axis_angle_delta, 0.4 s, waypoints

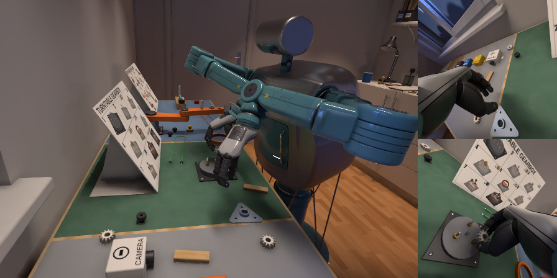R 402 16 81, 0 0 -100, 85 -53 0, 26, tips 15 26 124, 24 66 125, 6 68 125. L 487 258 113, 1 0 -100, -80 -60 0, 24, tips 15 -27 124, 24 -66 125, 7 -67 125. Base. Camera 743 729 440, -36 -85 -38, -93 37 5

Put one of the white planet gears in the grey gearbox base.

right position: 0.1 0.2 -3.0; rotation: 0.07 0.01 1.00 2.3; gripper: 1.1; thumb: 0.1 1.0 -0.2; index: -0.1 -0.4 -0.1; middle: 0.0 -0.5 -0.1
left position: 0.0 0.0 -0.1; rotation: -0.57 0.42 -0.71 0.5; gripper: 2.4; thumb: 0.0 0.0 0.0; index: 0.0 0.0 0.0; middle: 0.0 0.0 0.0
base: 0.0 0.0 0.0
